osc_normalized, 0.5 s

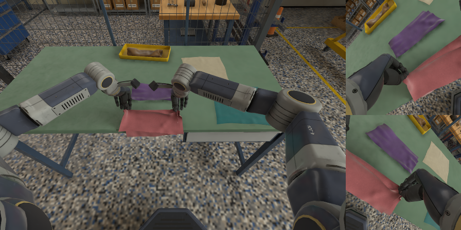R 563 -13 918, -22 0 -98, 97 8 -22, 0, tips 17 43 123, 22 49 125, 5 49 126, -12 47 122, -28 49 110. L 565 206 923, -22 -1 -98, -97 6 22, 0, tips 15 -48 122, 23 -51 126, 3 -46 125, -13 -47 121, -28 -49 110. Base. Head 0 52. Camera 110 1 1456, 61 0 -79, 0 -100 0

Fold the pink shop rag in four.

[0.176, -0.004, -0.123, -0.005, 0.099, -0.002, 1.00, 0.000, 0.000, 0.000, 0.000, 0.000, 0.000, 0.000, 0.000, 0.000, 0.000, 0.000, 0.000, 0.000, 0.000, 0.000, 0.160, 0.005, -0.137, -0.004, 0.096, -0.003, 1.00, 0.000, 0.000, 0.000, 0.000, 0.000, 0.000, 0.000, 0.000, 0.000, 0.000, 0.000, 0.000, 0.000, 0.000, 0.000, 0.000, 0.000, 0.000, 0.000, 0.000]
